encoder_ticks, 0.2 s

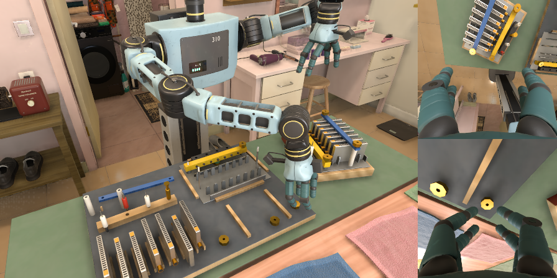R joints 80 4 -81 44 -106 74 102, 648 -37 63, 22 11 -97, -45 89 0, 30, tips 19 -23 131, 19 24 131, -19 23 131, -19 -23 131. L joints 115 60 -87 111 -69 109 -36, 407 247 291, 0 0 -100, 0 -100 0, 112, tips 19 66 131, 19 -66 131, -19 -66 131, -19 66 131. Torso joints 729. Base. Camera 964 -510 607, -71 43 -56, 53 85 -3
2957,2099,1127,2545,841,2894,3209,30,19,-23,131,19,24,131,-19,23,131,-19,-23,131,3356,2735,1063,3306,1264,3285,1638,112,19,66,131,19,-66,131,-19,-66,131,-19,66,131,729,0,0,2048

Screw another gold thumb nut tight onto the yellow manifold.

2942,2094,1122,2533,836,2875,3204,30,18,-23,131,19,24,131,-19,23,131,-19,-23,130,3356,2736,1063,3306,1264,3285,1638,112,19,66,131,19,-66,131,-19,-66,131,-19,66,131,729,0,0,2048
